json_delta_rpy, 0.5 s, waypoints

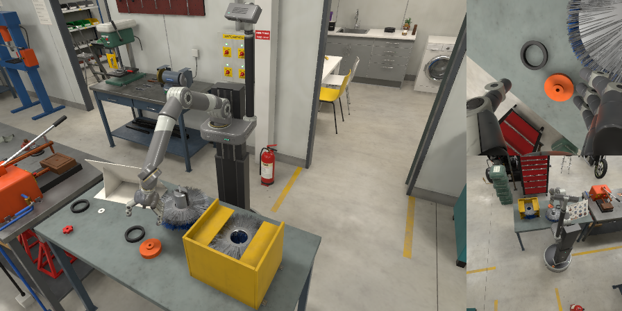R 738 -115 176, 6 -30 -95, -41 86 -30, 122, tips 0 -73 176, 30 71 178, 0 71 178, -30 72 178. Base. Camera 1520 724 1192, -76 -34 -55, -38 93 -4

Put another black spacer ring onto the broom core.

{"arm": {"position": {"x": 7.0, "y": -92.4, "z": -79.2}, "rotation": {"roll": 16.1, "pitch": 2.9, "yaw": 3.0}, "thumb": {"thumb_x": 0.0, "thumb_y": 0.4, "thumb_z": 0.0}, "index": {"index_x": 0.0, "index_y": 0.7, "index_z": -0.2}, "middle": {"middle_x": 0.0, "middle_y": -0.3, "middle_z": 0.0}, "ring": {"ring_x": 0.0, "ring_y": 0.2, "ring_z": 0.1}}}
